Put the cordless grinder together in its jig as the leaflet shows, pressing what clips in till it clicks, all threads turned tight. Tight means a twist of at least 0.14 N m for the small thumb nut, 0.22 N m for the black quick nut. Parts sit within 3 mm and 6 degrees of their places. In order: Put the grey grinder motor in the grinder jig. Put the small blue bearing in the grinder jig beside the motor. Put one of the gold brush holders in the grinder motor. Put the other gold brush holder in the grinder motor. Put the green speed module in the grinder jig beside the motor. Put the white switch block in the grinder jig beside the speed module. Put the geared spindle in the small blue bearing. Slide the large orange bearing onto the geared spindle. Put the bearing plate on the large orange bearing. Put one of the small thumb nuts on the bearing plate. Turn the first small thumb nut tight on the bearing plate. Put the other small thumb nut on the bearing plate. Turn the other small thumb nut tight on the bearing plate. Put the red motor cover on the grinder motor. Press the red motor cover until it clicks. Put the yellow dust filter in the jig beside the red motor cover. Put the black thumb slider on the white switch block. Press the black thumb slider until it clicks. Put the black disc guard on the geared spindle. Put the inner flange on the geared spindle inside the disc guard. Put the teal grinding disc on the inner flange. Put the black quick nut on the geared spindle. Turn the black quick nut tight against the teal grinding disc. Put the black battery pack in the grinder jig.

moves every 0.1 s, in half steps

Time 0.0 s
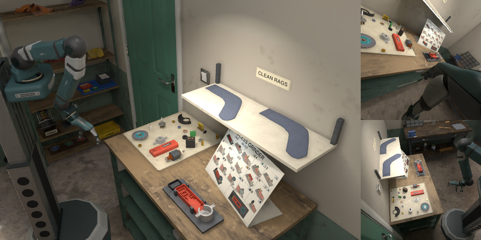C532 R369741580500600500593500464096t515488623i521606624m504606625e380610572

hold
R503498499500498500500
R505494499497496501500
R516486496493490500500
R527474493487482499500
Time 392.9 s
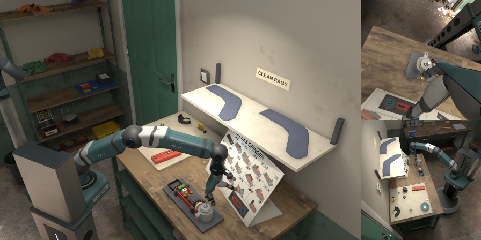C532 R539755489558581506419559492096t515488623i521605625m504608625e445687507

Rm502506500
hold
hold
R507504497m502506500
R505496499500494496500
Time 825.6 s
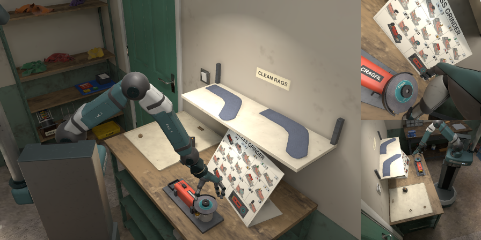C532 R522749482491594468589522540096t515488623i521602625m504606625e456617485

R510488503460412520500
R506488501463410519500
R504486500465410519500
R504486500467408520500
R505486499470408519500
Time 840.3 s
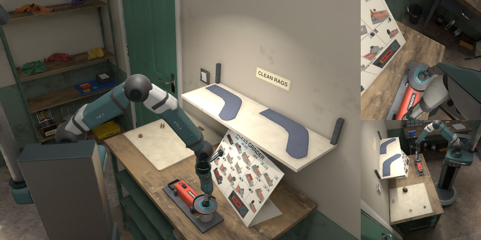C532 R516746493480580557526560425096t515487623i521606624m504609625e457620485

R472500485500386500500
R475500480500386500500
R481500477500386500500
R484500472500386500500
R493500470500386500500
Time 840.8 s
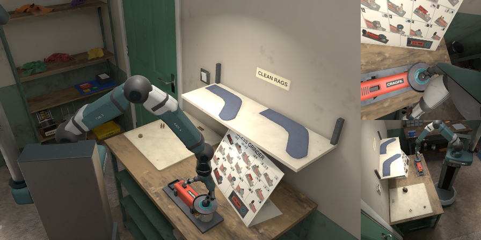C532 R509746486441580514578560482096t515487623i521606624m504607625e457620484

R498500468500386500500
R505500468500384500500
R510500468500382500500
R517500473500382500500
R521502477499382502500
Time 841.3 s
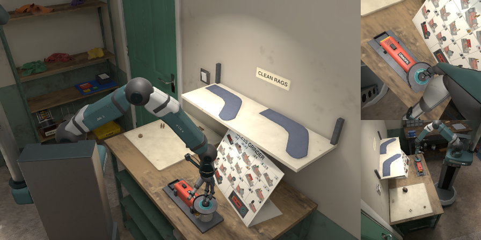C532 R510745476454580462562560551096t515487623i521606624m504607625e459622483

R527500483500382500500
R532500486500382500500
R532500494500382500500
R532500501500380500500
R533500508500380500500
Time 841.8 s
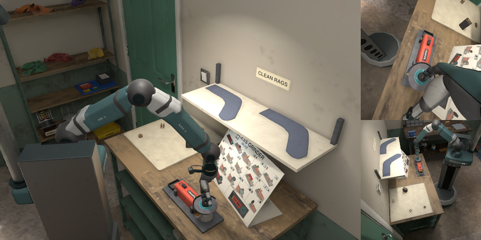C532 R520746472509580441488560579096t515487623i521606624m504607625e460624484

R529500513500378500500
R525500520500380500500
R521500527500382500500
R514506520500414500500
R505512510500458500500
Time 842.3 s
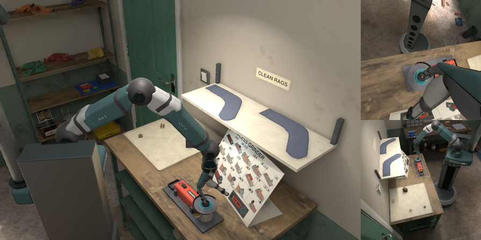C532 R528746478556580478426560530096t515487623i521606624m504607625e460623486

R502514501
R500512500500502500500m500500501
R496512491500536500500
R491512480498580499500m500502501
R484510476499610497500m499504501
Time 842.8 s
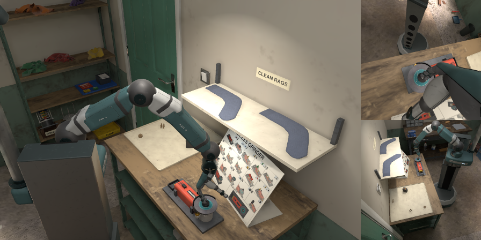C532 R527747477551581470430559540096t515488623i521603625m504603625e461625486

R477510477499622497500i500504499
R472510481499622497500m500506500
R471510487499624497500i501504498m500507500
R469510493498622499500i501504498
R468512499500622500500m501507500
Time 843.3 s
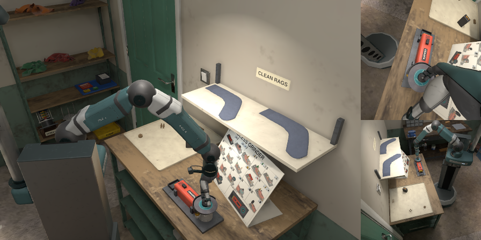C532 R518747473500580440500560580096t515487623i521605624m504604625e461625484

R468512506500622500500i500502499m500508500
R469512512500622500500i499500500m500508500
R472512518499622502500i499498501m500509500
R477512523501620503500i499495501
R481512528500620504500i500499501m500509499
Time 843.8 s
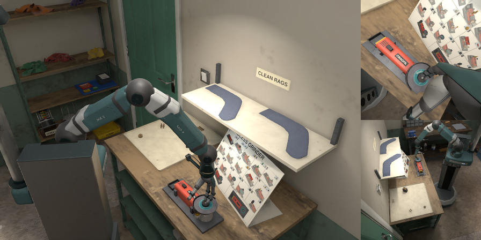C532 R510747478450581470570559540096t515487623i521604624m504604626e459622483

R487512529501618505500i500502500m500510499
R493512531501618505500
R497512531501618505500
R504514528501618505500m500509499
R509514527502616508500
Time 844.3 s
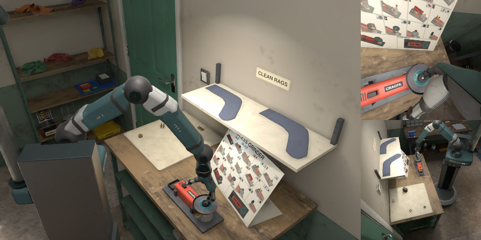C532 R511747488449582528573558463096t515487623i521606624m504606625e458620484

R514514523502616508500
R520516521502618508500
R523516516501616505500
R524516510501616505500
R526516504501616505500m500507500
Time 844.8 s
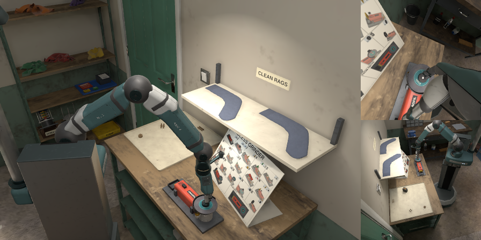C532 R519747492496580560508560420096t515487623i521606624m504608625e458621485

R528518500500618504500
R526518492501618503500m499506500
R524516487500620500500
R520516482500620500500m498507500
R518516478498618499500
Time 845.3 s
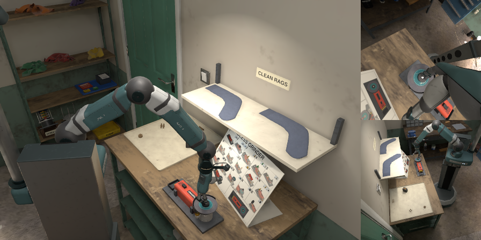C532 R527747488547580536435559452096t515487623i521606624m505606625e459623487

R512516484499588497500
R507514492499542497500m497508499
R504514500
R505514503500504496500m496508499
hold
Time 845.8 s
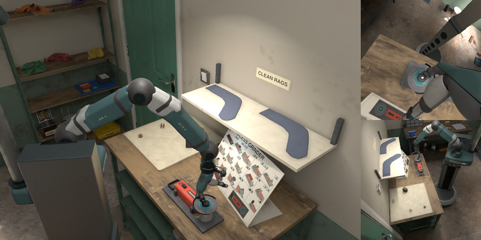C532 R529747484556581515421558480096t515487623i521606624m505606625e460624487

hold
Rm496509499
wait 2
R502504504
R501496505500494496500
R498494515500456496500m496508499
R490496524500414496500
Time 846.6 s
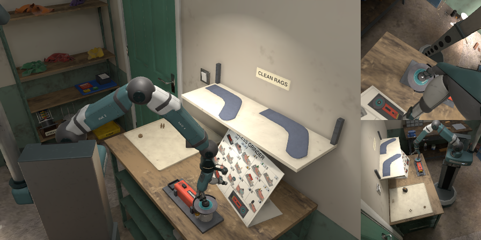C532 R528746486553581527428559465096t515487623i521606624m501611625e459623487

R482498526502390497500
R479500523501386498500m500502500
R475502518500386500500m501499500
R471502513500386500500m502498500
R470500507500386500500m502498500
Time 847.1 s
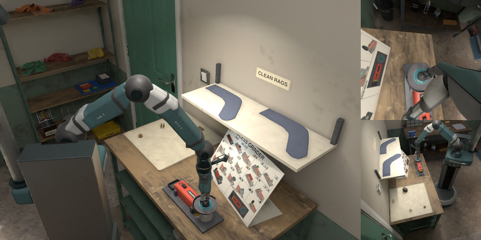C532 R520746493506580560491560421096t515487623i521606624m502610625e458620486

R469500500501384498500m503498500
R471500494501384498500m502497500
R470500489500386500500m501497500
R473500483500388500500
R475500480500386500500
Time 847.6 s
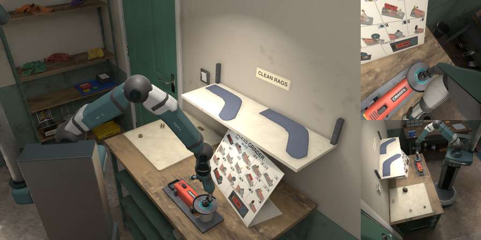C532 R512746490457580542557560444096t515487623i521606624m504607625e457620484

R482500475500386500500
R487500471500386500500
R495500469500386500500
R501500468500384500500
R507500469500384500500
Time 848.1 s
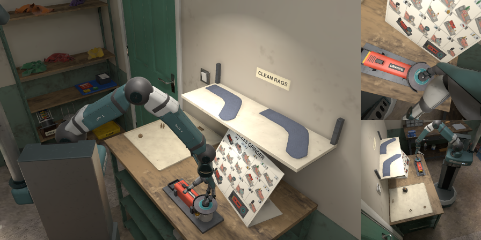C532 R509746480443580480576560526096t515487623i521606624m504607625e458621483

R511500470499384502500
R518500474499382502500
R522500479500380500500
R528500484500380500500
R530500490500380500500
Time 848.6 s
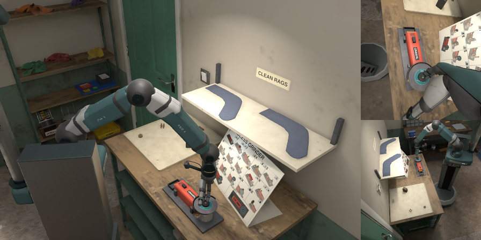C532 R515746473482580443524560576096t515487623i521606624m504607625e460623483

R533500496500382500500
R534500502500380500500
R532502510500380500500
R527502517500380500500
R523500523500380500500
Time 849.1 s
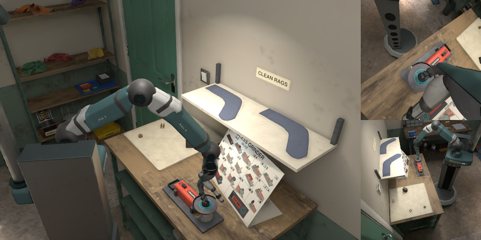C532 R526746475545580461440560552096t515487623i521606624m504607625e460624485

R520500524500388500500
R511506516500426500500
R505512508
R501514503
R499514497500508500500
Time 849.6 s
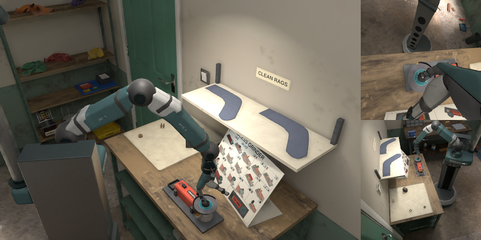C532 R528747479557580483423559522096t515487623i521605624m504604625e460624486

R496512488500548500500m500502501
R490512478499592497500
R482510475499616497500i500503499m501504500
R477510477499622497500m501505501
R471512482499624497500i501504498m501506500
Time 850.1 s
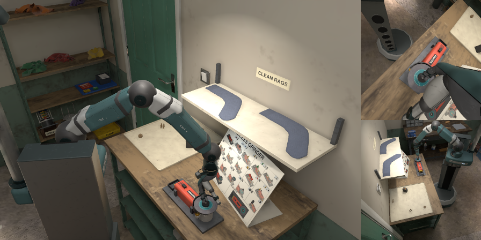C532 R523747474526580446464560571096t515487623i521604625m504604625e461625485

R468512487499622497500
R466512494498622499500m501507500
R465512500500622500500i501504499
R467512508500622500500m501507500
R468512514499622502500i500503499
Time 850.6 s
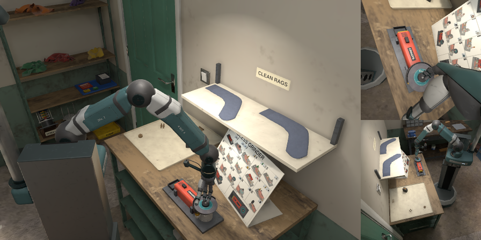C532 R513747475468580450545560566096t515487623i522606624m504605625e460624483

R474514519501620503500m501507500
R477514526501620503500m501507500
R484516530500618504500i499501499m501508500
R489518530501620505500i499500499
R495520532501618505500i499499500m501510500
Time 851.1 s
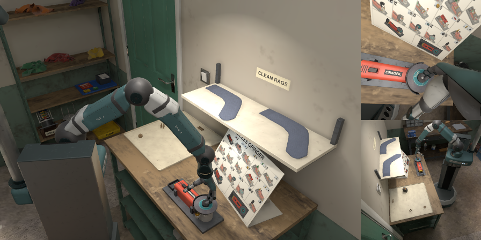C532 R510748483442582503582558496096t515487623i521605623m504603626e459622483

R499522532501618505500i500498501
R505522531502616508500i500495502m501513499
R510524530502616508500i500494502m501514498
R515526525502616508500i500498501m502516498
R519524523502616508500i500504499m503517498
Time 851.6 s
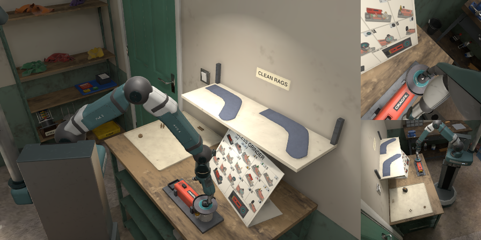C532 R514748490468581549548558435096t515487623i521600626m503601625e458621484

R522524518502616508500i500506499m503518498
R527524514502614508500i500506498m503519497
R528526508501616505500i500506498m503519498
R528526500500616504500i500506498m503519498
R527526493501618503500i500506498m503519498
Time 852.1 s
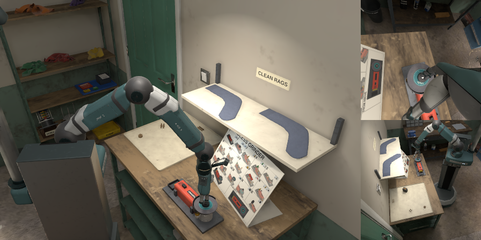C532 R524748491527580553463560429096t515487623i522604625m505604625e459622486

R527528486500618500500i500506498
R523528481498618499500m501519497
R518528478499612497500i499505497
R514528485499576495500i499504498m500519497
Ri499502499m499519497
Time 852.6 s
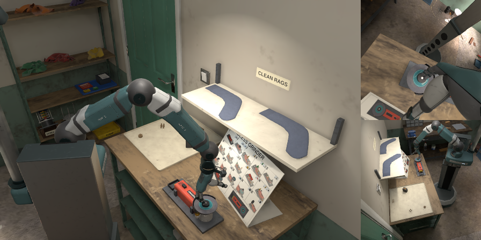C532 R528748484555582517421557478096t515487623i521607623m506605625e461624487

R506526501500508493500i500499500m498519497
Ri500496501
Ri500494502m497519497
R507526504i500498502
Ri500501501m496520497
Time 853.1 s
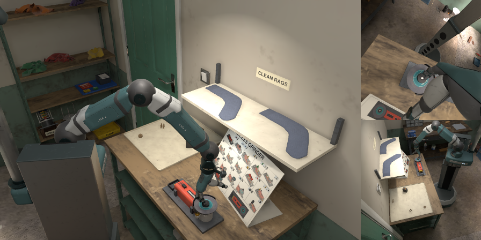C532 R528748484555582515420557480096t515487623i521604625m506605625e461625487

Ri500502500
hold
Rm496520496
Rm495520496
R506518506
R506504506
R504494505m494520495
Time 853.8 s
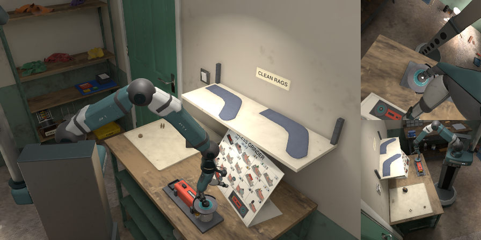C532 R529747484556582515421558480096t515487623i521605624m505610626e460624487

R501490503
R497488501m496512495
R500484500500500496500t500503501i500499501m499501499
R499478497500488493500t500517502i500488501m503474504
R496476495501470491500i500487501m504472504
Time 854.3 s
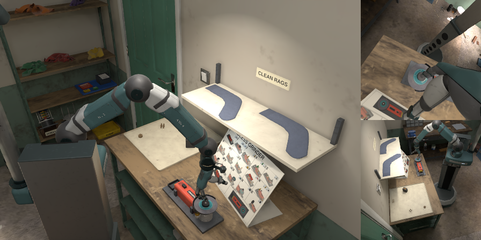C532 R529743484558580517424560477096t515492624i521601625m501616623e458620487

R494482494498452487500t500514500i500487500m503478502
R492496493497438486500t500509500i500489500m502488500
R492506493495432485500t500508500i500488500m501488500
R492510493490430485500t500507500i500488500m500488500
R494510494489428484500t500507500i500488500m500488500
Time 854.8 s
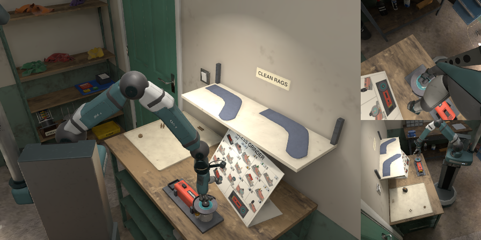C532 R527742484549574546458566438055t515512625i521579625m504585625e454616484

R493508496486428484500t500508500i500495500m500488500
R495508497485430486500t500499500i500499500m500496500
R495506497483430485500t501512498i500491498m500496499
R495508497481432486500t500503500i500498500m500496500
R496506500479432485500t500504500
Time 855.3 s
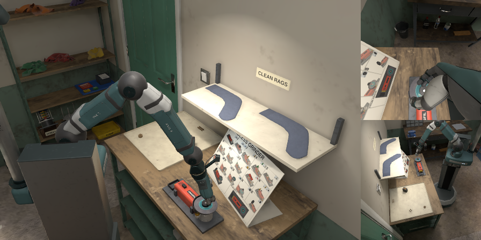C532 R525744483526577558512557419037t515521624i521571625m504575625e454615482

R496506500478432487500t501511498i500494499m500495499
R496506500475432487500t502528492i500483495m500491497
R495506501472432488500t500499500i500502500m500500501
R493506503472432488500m500502501
R495504504471434487500
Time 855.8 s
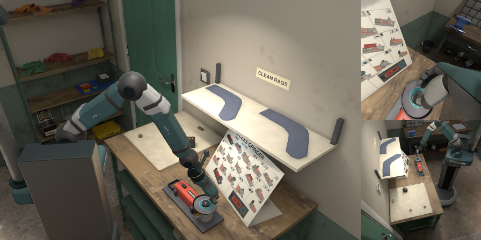C532 R522745483502588547564535431031t515525624i521571625m504572625e454615481

R492506505470436489500
R492506505468436487500m500501500
R494506506465436488500
R491506506465436488500
R490506508462438489500
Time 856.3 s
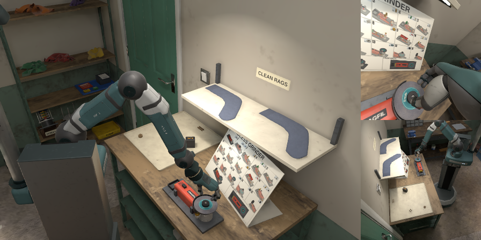C532 R520747483493598517595511471037t515521624i521573625m504573625e454615482

R491506506463438487500
R489508507461440488500
R490516505466448491500
R492528505472460492500
R496532502483476494500
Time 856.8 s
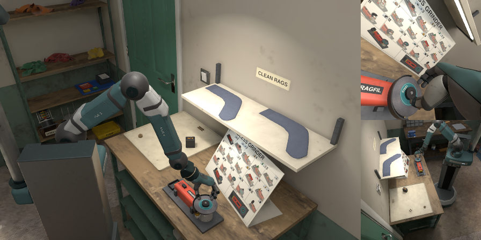C532 R518751483502599486599500514037t515521624i521573625m504573625e455617484

R498526503
R499514502
R499506502500500500500
hold
hold
hold
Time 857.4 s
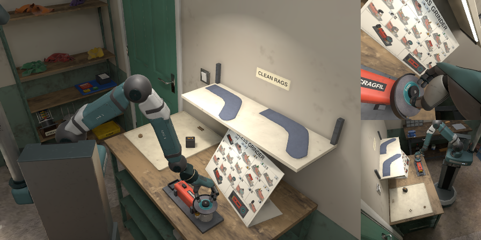C532 R518754483502599485599500516037t515521624i521573625m504573625e457620485

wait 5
R500504500
R500508500
R501514498
R501518498
R500516500
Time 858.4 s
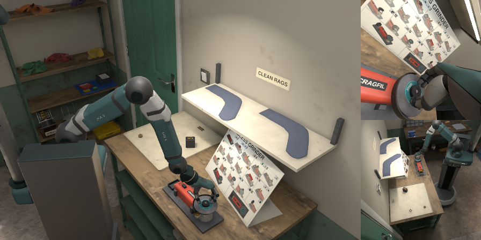C532 R518757483502599484599500516037t515521624i521573625m504573625e459622484

R500512500
R500506500
Rt500505500i500496500m500496500
hold
Rm500496500
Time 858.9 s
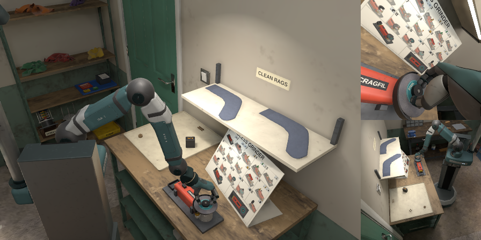C532 R519758483503599484599500516031t515524624i521571625m504570625e459623484

Rt500504500i500496500m500496500
Rt500499500i500495500m500496500
Rt500498500m500501500
Ri500497500m500501500
Rt501518496i500489497m500494498
Rt503535487i500478492m500487496
Rt506545477i499470486m501483493
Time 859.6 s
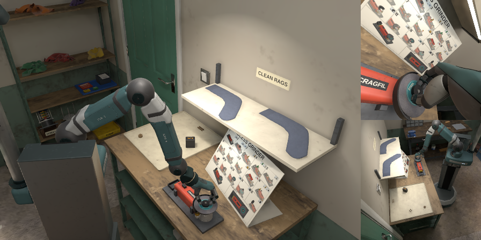C532 R519758483503599485599500516024t515528624i521566625m504568625e459623484

Rt505543478i499471487
Rm501482493
R501500498502502501500t505538481i497475490m500483493
R501500494508510502500t506542478i501472488m501482493
R501500491513520501500
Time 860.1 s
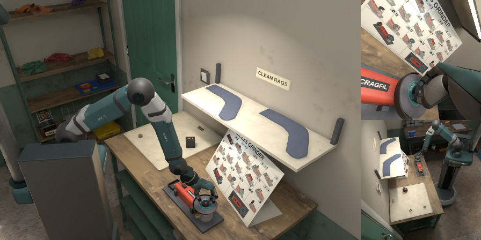C532 R518758484502599485599500515023t514529624i517566624m503567625e459623485

R502500489518526501500
R500500488518528501500
R500498488519528500500
R498500487517528499500
R498500487518528497500
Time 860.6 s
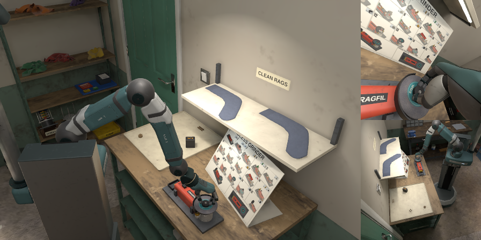C532 R519758484500600501600500492023t514529624i517565624m504568625e459623483

R498500487518528497500
R497500486518528497500
R497500486517526499500
R496500488511518497500
hold
